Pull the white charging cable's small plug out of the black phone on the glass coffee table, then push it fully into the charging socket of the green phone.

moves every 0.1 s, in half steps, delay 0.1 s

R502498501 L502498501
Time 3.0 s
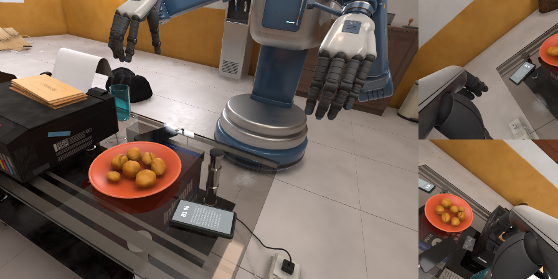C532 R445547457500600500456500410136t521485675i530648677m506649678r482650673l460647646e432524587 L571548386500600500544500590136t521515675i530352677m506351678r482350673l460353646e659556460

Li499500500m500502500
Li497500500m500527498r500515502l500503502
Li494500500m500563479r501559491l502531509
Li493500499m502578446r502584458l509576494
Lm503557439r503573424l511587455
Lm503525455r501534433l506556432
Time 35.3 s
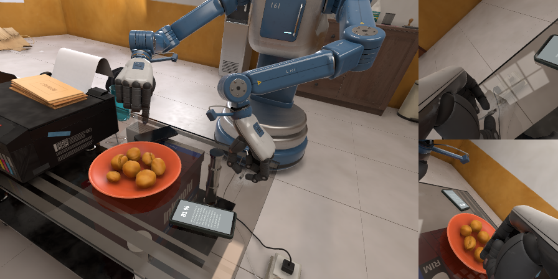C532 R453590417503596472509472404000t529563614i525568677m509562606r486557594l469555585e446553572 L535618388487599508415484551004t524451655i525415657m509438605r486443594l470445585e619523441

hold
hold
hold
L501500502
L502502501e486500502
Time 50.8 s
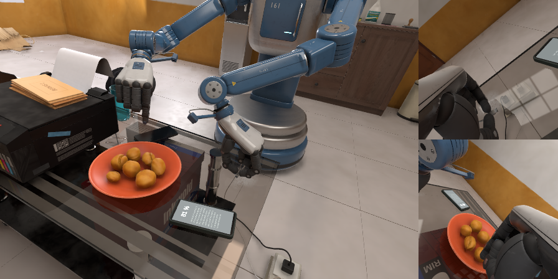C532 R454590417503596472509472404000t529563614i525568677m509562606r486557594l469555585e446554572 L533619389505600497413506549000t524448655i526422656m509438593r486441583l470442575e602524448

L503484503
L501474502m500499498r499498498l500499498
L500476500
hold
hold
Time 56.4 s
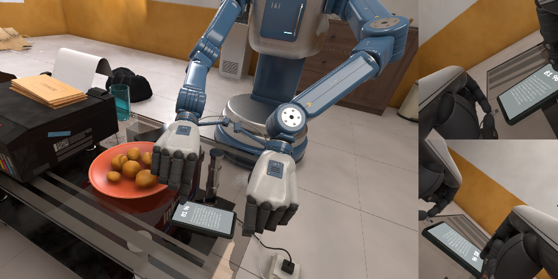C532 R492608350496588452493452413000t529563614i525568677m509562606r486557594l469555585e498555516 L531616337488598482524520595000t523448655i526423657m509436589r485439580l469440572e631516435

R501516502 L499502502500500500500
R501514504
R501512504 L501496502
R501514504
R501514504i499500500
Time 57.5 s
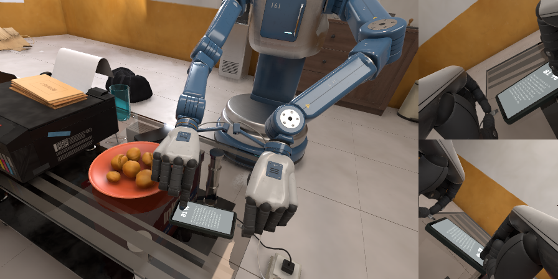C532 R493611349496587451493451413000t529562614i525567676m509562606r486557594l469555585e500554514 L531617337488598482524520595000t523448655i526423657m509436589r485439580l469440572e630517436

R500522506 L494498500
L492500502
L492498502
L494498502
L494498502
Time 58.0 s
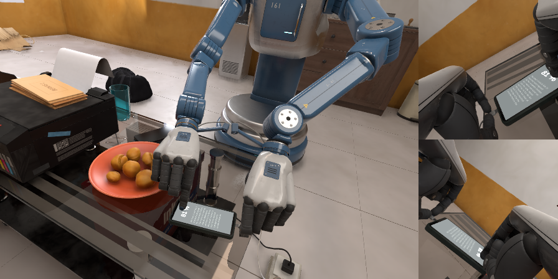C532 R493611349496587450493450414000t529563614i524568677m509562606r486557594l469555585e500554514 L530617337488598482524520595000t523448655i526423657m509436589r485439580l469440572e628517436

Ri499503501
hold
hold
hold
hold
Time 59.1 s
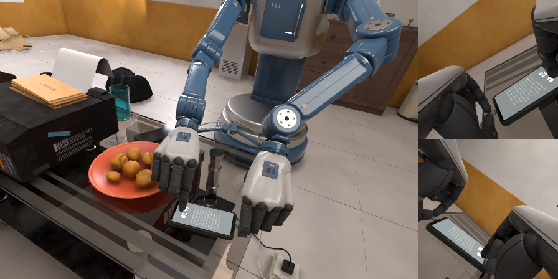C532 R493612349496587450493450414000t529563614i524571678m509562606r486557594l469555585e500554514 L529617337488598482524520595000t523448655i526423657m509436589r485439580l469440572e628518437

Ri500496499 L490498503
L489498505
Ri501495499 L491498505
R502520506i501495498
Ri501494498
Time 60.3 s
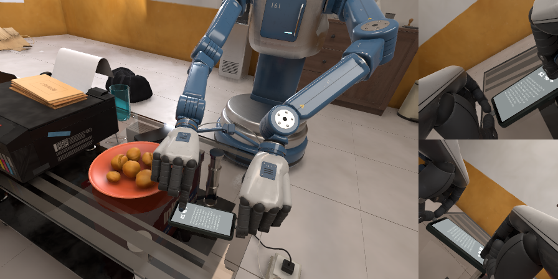C532 R492612349496587450493450414000t529563614i524569677m509562606r486557594l469555585e500554514 L528617337488598482524520595000t523448655i526422657m509436589r485439580l469440572e626518437

R502494501 Le490498503
R502478501i501494498 L502496501
R500458508
R500440515i500499500 L503496503
R495432533i499504501e460518533
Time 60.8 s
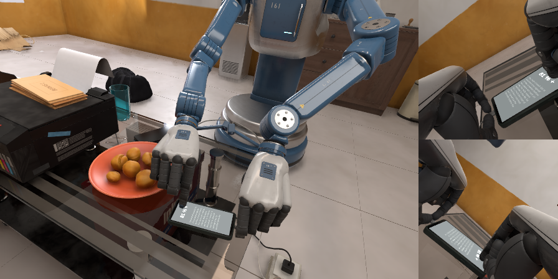C532 R492608349496587451493451413000t529562614i525563675m509562606r486557594l469555585e499554514 L528618337488598482524520595000t523448655i526423657m509436589r485439580l469440572e626517437

R494432552 L501496504
R489434570i500502501 L504496501
R488436572i500502501 L506496500
R488436572
R489438570i499502501 L503496503
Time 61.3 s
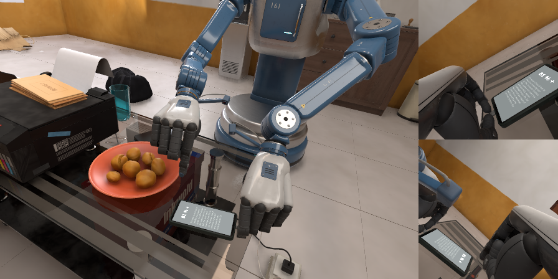C532 R490592361495587451493451413000t529562614i525566676m509562606r486557594l469555585e488563528 L529617337488598482524520595000t523448655i526423657m509436589r485439580l469440572e627517437

R492456550
R496478522
hold
hold
hold
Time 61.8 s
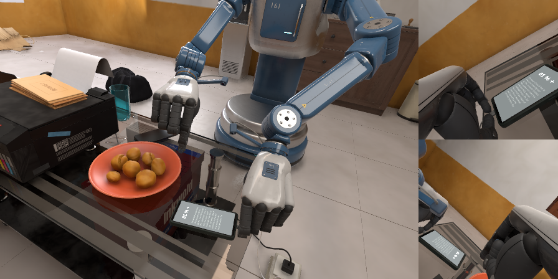C532 R489583371496587451493451413000t529563614i524568677m509562606r486557594l469555585e481565536 L529617337488598482524520595000t523448655i526423657m509436589r485439580l469440572e627517436

hold
Lt502495497i501505497
Lt500499500i500501500
R501498502 Lt500501500i500499500
hold
Lt500502500i500498500
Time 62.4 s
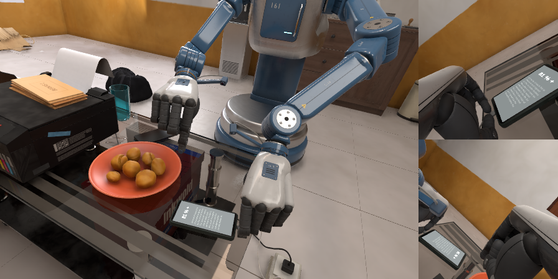C532 R489583371496587452493451413000t529563614i524568677m509562606r486557594l469555585e481565536 L529617337488598482524520595000t523448655i526422657m509436589r485439580l469440572e627517436

Lt500503500i499495500m500500503r500502503l500501502
Lt501506500i499492500m500500506r500501505l501503507
Lt501509500i499490500m500500510r501504507l501502505
Lt501507500i499492500m500502510r500502509l501502508
Lt500503500m500501507l501501506
Lm500500503r500500506l501501506
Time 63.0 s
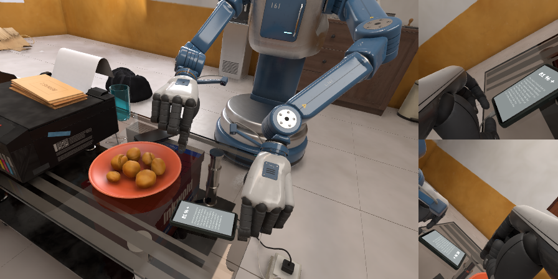C532 R489583371496587452493451413000t529563614i524568677m509562606r486557594l469555585e481565536 L529617337488598482524520595012t524457655i525411657m509437599r486443587l469443578e627517436

Lm500500503l501500502
Lr500500502l501500502
Lm500500503
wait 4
L501492502
L503476503
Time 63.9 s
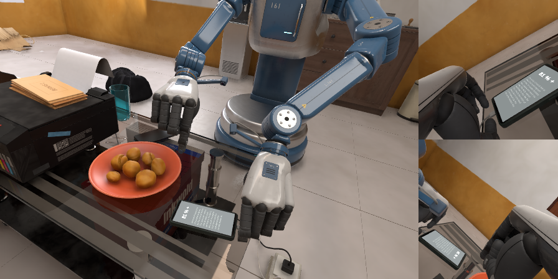C532 R489583371496587452493451413000t529563614i524568677m509562606r486557594l469555585e481565536 L529617337488598482524520595013t524457655i524409657m509438605r486443594l470444585e627517436

L506456507
L511434516
L514422527e543452483
L516412535e552442485
L517408537e548444486
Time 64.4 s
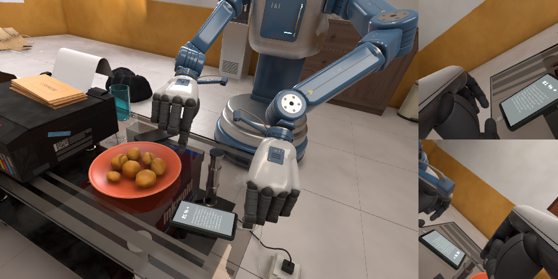C532 R489583371496587452493451413000t529563614i524568677m509562606r486557594l469555585e481565536 L530608338488598482523521595013t524457655i524409657m509438605r486443594l470444585e635509433

L518408539e547444490
L516422533e536456494
R501496502 L509454522e514472498
L503486510
hold
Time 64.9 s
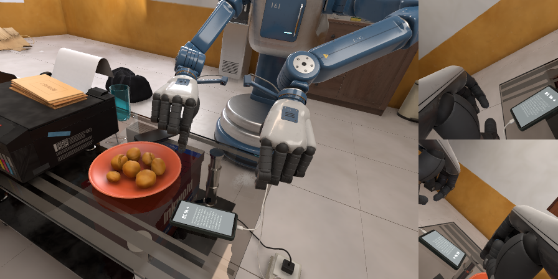C532 R489583371496587452493451413000t529563614i524568677m509562606r486557594l469555585e481565536 L535587347488597481523521595013t524457655i524409657m509438605r486443594l470444585e648496431

hold
hold
hold
hold
hold
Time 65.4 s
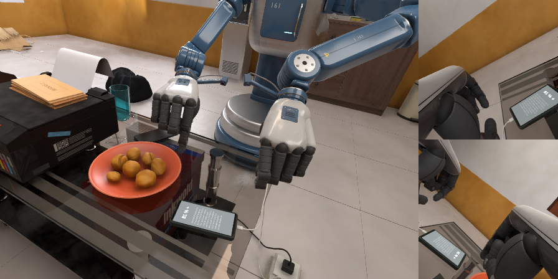C532 R489583371496587452493451413000t529563614i524568677m509562606r486557594l469555585e481565536 L535587347488598482524520595013t524457655i524409657m509438605r486443594l470444585e647496431

hold
hold
hold
hold
hold
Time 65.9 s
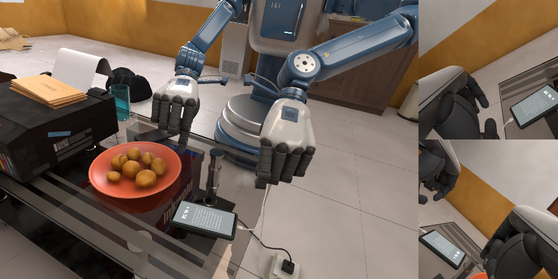C532 R489583371496587452493451413000t529563614i524568677m509562606r486557594l469555585e481565536 L535587347488598482524520595013t524457655i524409657m509438605r486443594l470444585e647496431

hold
hold
hold
hold
hold
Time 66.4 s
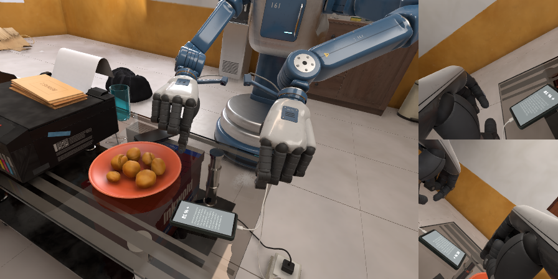C532 R489583371496587452493451413000t529563614i524568677m509562606r486557594l469555585e481565536 L535587347489598482524520595013t524457655i524409657m509438605r486443594l470444585e647496431

done
